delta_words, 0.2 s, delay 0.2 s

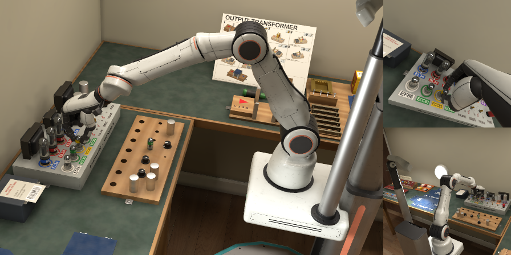R -291 1049 1358, -3 100 1, -94 -3 34, 4, tips 22 49 175, 24 84 178, 9 64 89, -15 61 79, -31 59 72. Base. Camera 1152, 5 58 81, 100 -9 0

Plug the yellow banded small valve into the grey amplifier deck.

R right 2 down 21 tipaway 0 close 4t505541482i506461480m500500499r500500499l501500501 B500500500
